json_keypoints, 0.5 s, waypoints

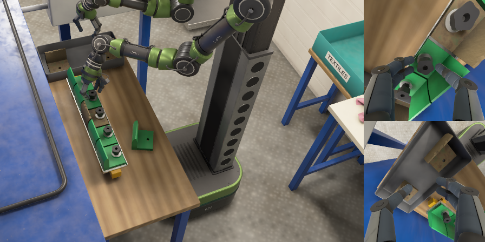R 464 -378 1017, 0 0 -100, -74 67 0, 48, tips 0 -33 146, 12 32 147, -12 32 147. L 540 -75 957, 1 1 -100, 87 49 1, 42, tips 0 31 145, 12 -28 146, -12 -28 147. Base. Camera 872 1172 2438, -33 -52 -79, -91 41 11
{"right": {"points": [464.3, -377.4, 1137.3, 489.1, -400.7, 1017.3, 438.9, -355.2, 1017.2], "thumb": [0.0, -33.2, 145.7], "index": [11.5, 31.5, 146.7], "middle": [-11.5, 31.8, 146.6]}, "left": {"points": [539.5, -75.9, 1076.6, 567.3, -60.0, 956.8, 513.0, -90.3, 956.4], "thumb": [0.0, 31.1, 145.4], "index": [11.5, -28.0, 146.2], "middle": [-11.5, -28.4, 146.7]}, "base": [0.0, 0.0, 0.000]}

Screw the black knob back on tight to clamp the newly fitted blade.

{"right": {"points": [465.2, -377.6, 1136.8, 490.0, -400.8, 1016.8, 439.7, -355.2, 1016.8], "thumb": [0.0, -33.5, 145.8], "index": [11.5, 32.4, 146.6], "middle": [-11.5, 31.8, 146.5]}, "left": {"points": [542.6, -74.6, 1074.9, 560.4, -48.8, 955.1, 524.9, -99.0, 954.8], "thumb": [0.0, 30.0, 145.1], "index": [11.5, -28.1, 146.2], "middle": [-11.5, -28.5, 146.6]}, "base": [0.2, 0.2, 0.000]}
